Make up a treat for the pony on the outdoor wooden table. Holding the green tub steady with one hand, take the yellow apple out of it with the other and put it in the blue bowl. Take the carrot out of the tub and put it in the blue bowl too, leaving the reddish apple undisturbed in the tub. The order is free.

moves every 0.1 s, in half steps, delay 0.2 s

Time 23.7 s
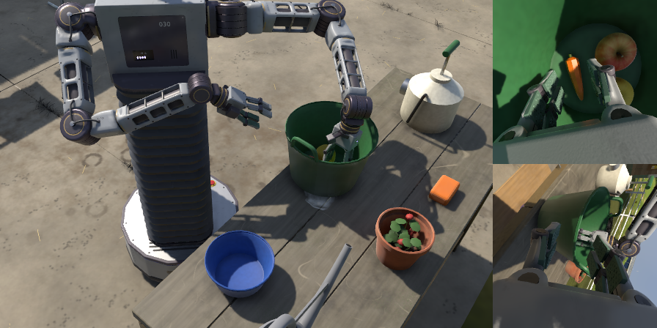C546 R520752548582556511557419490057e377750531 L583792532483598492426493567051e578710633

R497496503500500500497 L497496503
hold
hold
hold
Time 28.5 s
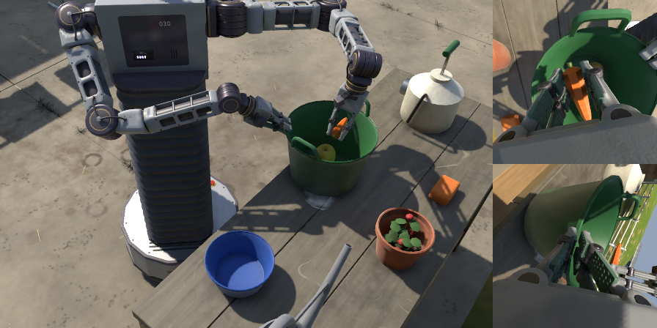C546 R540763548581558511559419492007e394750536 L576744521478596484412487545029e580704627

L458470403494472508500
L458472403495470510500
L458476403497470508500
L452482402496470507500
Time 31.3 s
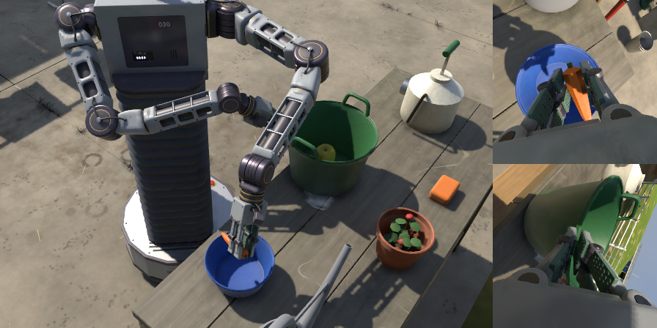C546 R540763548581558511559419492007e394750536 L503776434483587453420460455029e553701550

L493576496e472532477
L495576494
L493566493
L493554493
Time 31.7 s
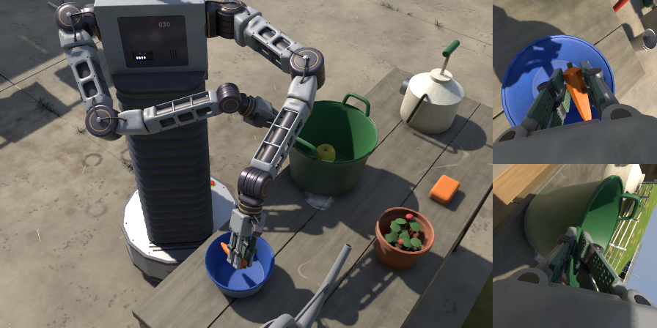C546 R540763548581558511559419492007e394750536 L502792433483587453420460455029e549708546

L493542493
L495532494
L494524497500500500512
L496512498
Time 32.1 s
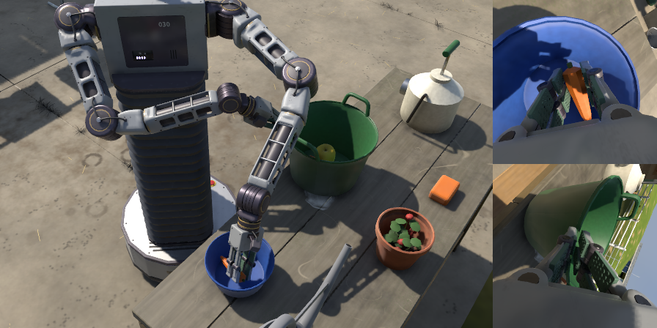C546 R540763548581558511559419492007e394750536 L501804430483587453420460455029e545714544

L497500503
hold
hold
hold
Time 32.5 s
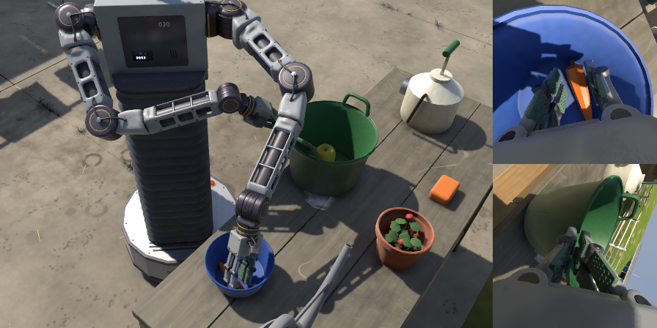C546 R540763548581558511559419492007e394750536 L501807430483587453420460455041e544715543

L500474508
L502448514
L504424519
L505414523
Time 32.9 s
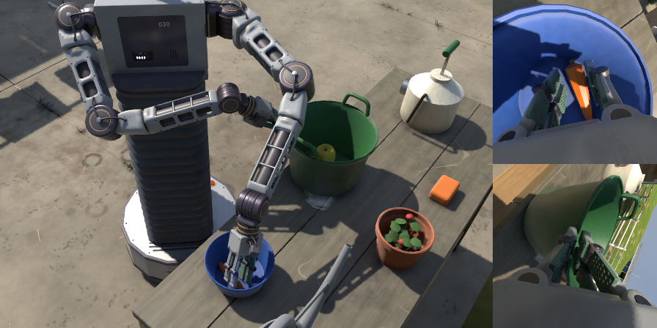C546 R540763548581558511559419492007e394750536 L501804431483587453420460455041e546712545

L508404526
L509396530501500499505e532452525
L517396539501504499500
L524402549503508497513
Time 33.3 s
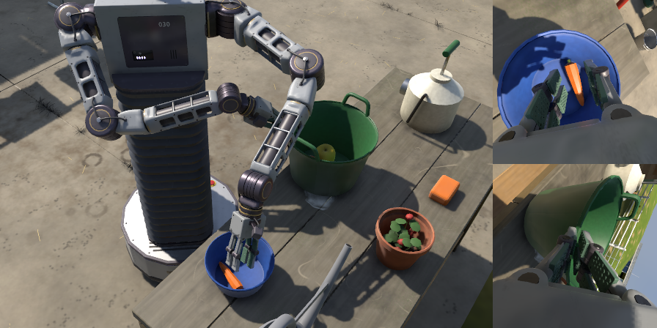C546 R540763548581558511559419492007e394750536 L503785435483587453420460455041e554703551

L538418563506512495500
L545428571507516493509
L550434576507518493500
L551438578509520492509
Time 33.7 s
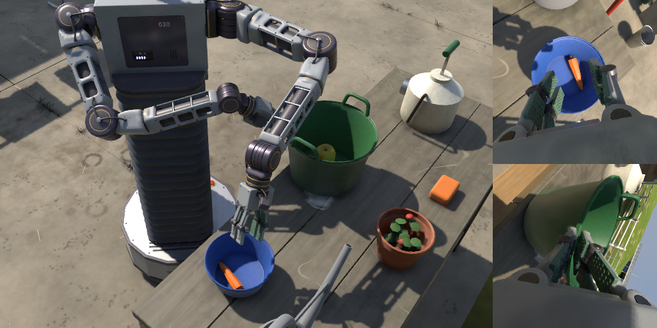C546 R540763548581558511559419492007e394750536 L510767447483588456416463459057e564696563

L553440579509520492500
L553440579509520492508
L554442581509520492500
L554448584509520492506e525494564
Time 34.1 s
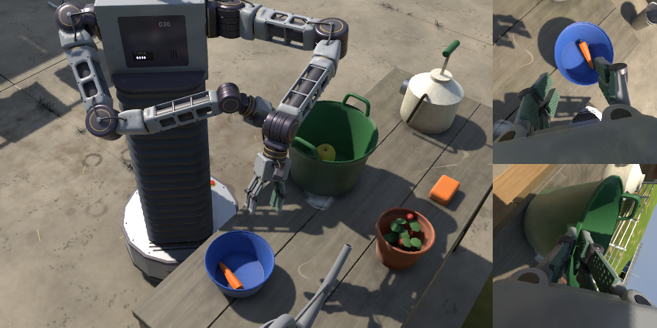C546 R540763548581558511559419492007e394750536 L521754463482591462410470470073e573694578

L557454587510522490500
L558458588510524490505
L558464588510524490500
L560468589512524489500
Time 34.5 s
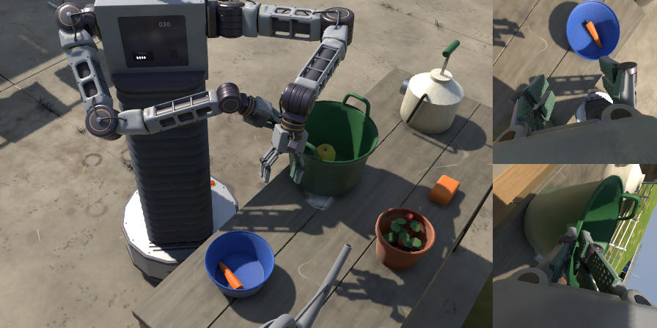C546 R540763548581558511559419492007e394750536 L533744480483594470404477483086e578694594

L561474591512524489500
L562482592512526489503
L564488594512528489500
L562492595512528489500
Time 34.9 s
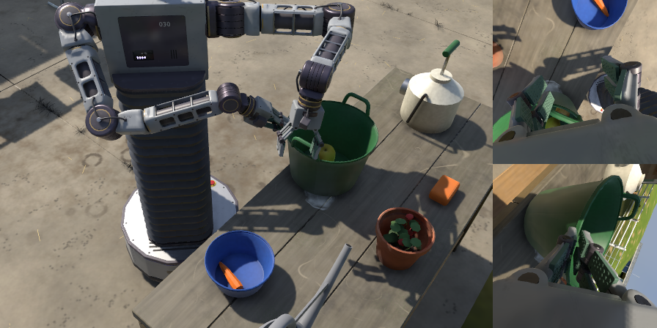C546 R540763548581558511559419492007e394750536 L546738499485597479401485498091e581698609

L561496594512526489500
L562500592512526486500
L564502594512528486500e491528561
L564506594512528489500e490532562
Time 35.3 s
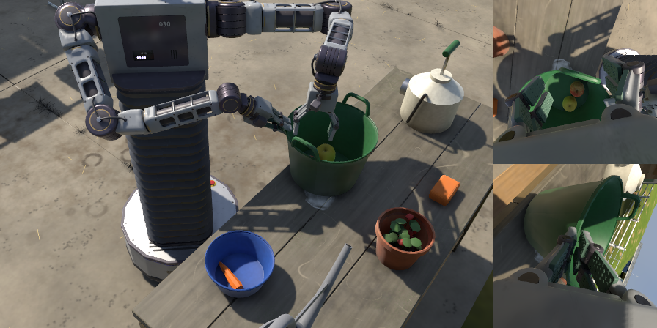C546 R540763548581558511559419492007e394750536 L559738518490599488402492517092e580703624

L560518592512526489500e485532563
L554536589512522489500e483526563
L542556576509518492500e480522563
L531580565506512495500
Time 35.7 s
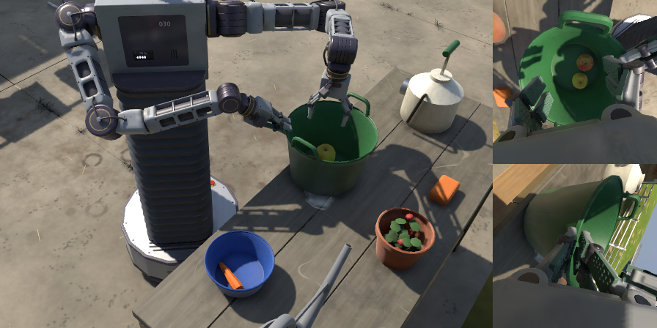C546 R540763548581558511559419492007e394750536 L572741537497600496407498535092e577710639

L517592547503506497500
L510600537e483506538
L505602531501502499500e486506529
L503602530e486506529
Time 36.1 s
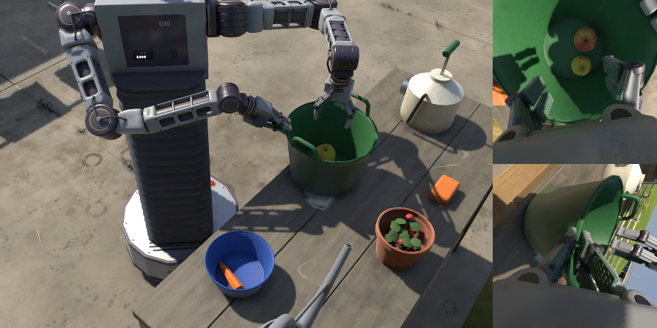C546 R540763548581558511559419492007e394750536 L578759549499600499409500542092e572713650

L502594528e489504521
L502582526e492500515
L501564521e496504507
L501544516
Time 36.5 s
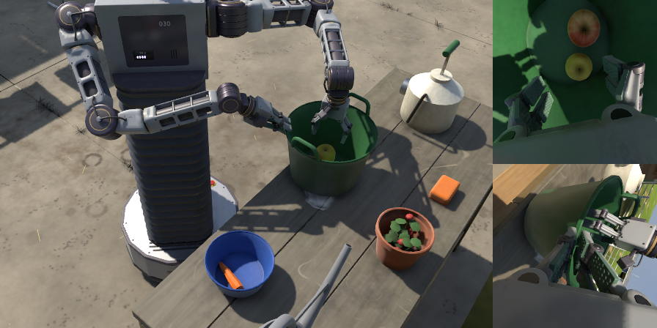C546 R540763548581558511559419492007e394750536 L579781555499600500410499543092e570714655

L498524510
hold
hold
hold
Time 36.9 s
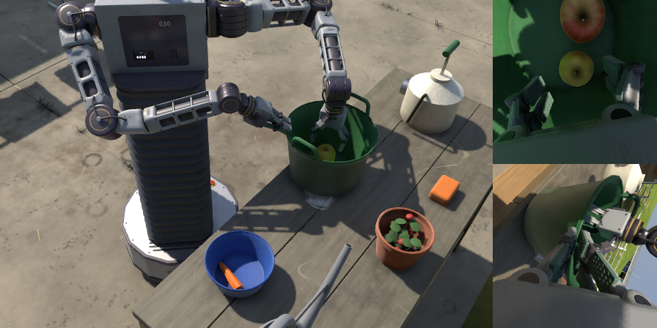C546 R540763548581558511559419492007e394750536 L580790557500600500410500543092e569714656

L497516506
L497536506
L497544506
L497544506e506500489
L497542506e505506490
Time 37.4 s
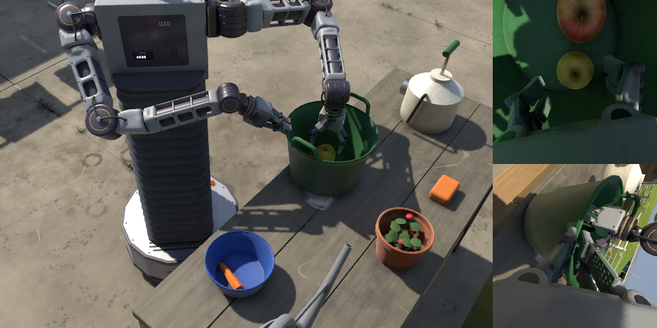C546 R540763548581558511559419492007e394750536 L579795558499600500410499543092e570713655

L497540503
L499534501
L497526503
L497512503e507488487
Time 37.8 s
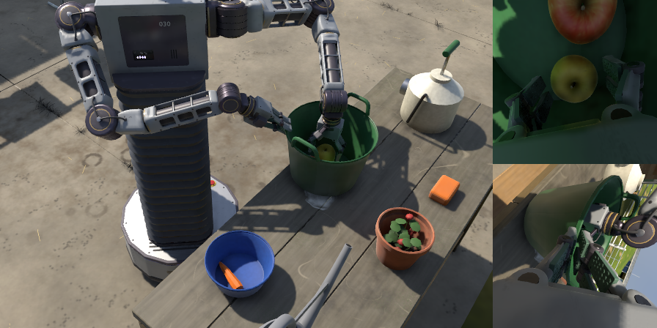C546 R540763548581558511559419492007e394750536 L579805558499600500410499543092e571714653

hold
hold
L499496501500500500477
hold
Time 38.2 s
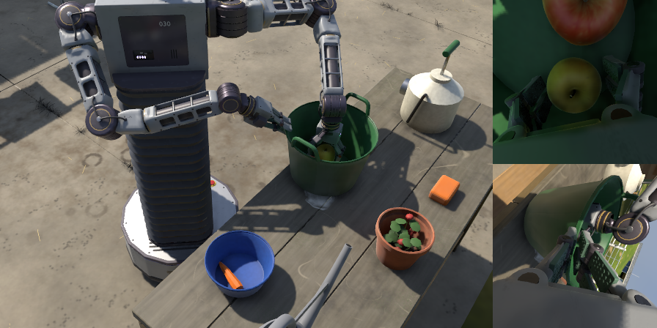C546 R540763548581558511559419492007e394750536 L579808558500600500409500542092e572712652

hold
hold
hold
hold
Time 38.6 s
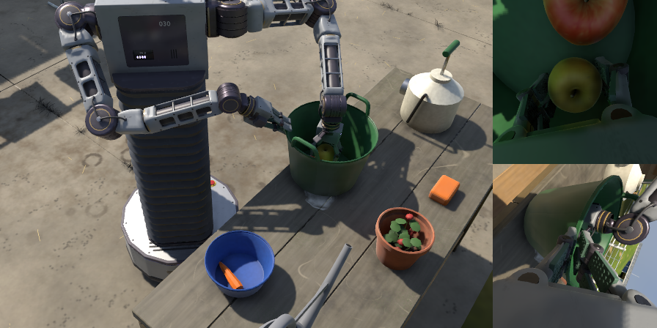C546 R540763548581558511559419492007e394750536 L579808558499600500409499542073e572712652

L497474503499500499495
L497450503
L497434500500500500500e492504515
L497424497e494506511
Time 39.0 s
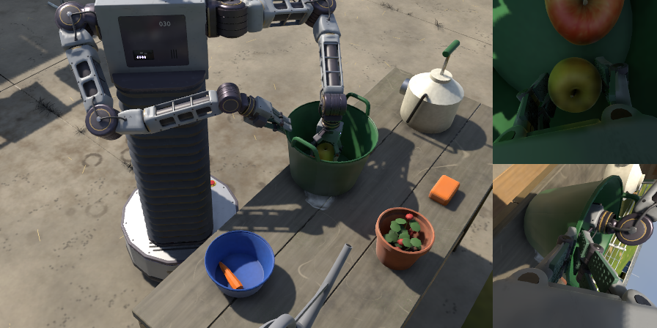C546 R540763548581558511559419492007e394750536 L579803559500600499409500542073e571712654

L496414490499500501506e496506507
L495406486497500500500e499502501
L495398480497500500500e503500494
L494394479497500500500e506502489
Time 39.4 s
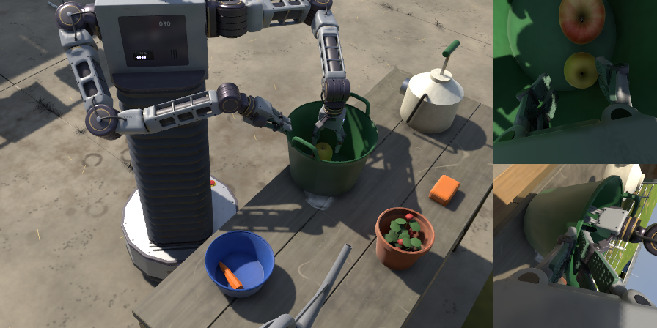C546 R540763548581558511559419492007e394750536 L579786556500600498410501543073e569713657

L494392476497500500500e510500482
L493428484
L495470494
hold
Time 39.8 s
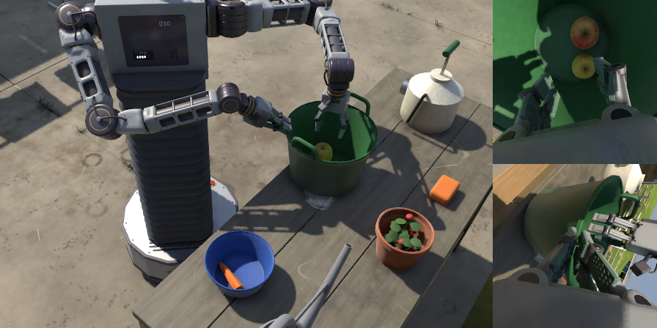C546 R540763548581558511558419492007e394750536 L578766552500600496410502543069e570713655

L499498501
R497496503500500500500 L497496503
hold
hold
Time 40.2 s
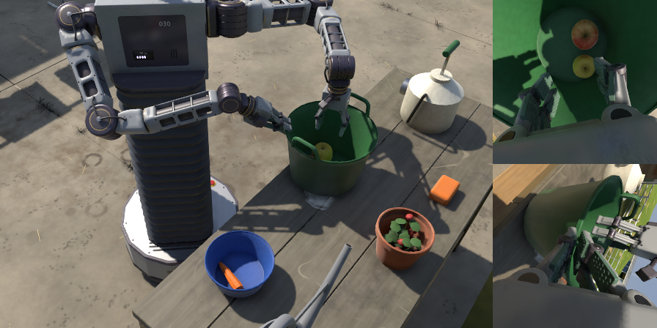C546 R540763548581558511559420492007e394750536 L578766552500600496410501543069e570713654

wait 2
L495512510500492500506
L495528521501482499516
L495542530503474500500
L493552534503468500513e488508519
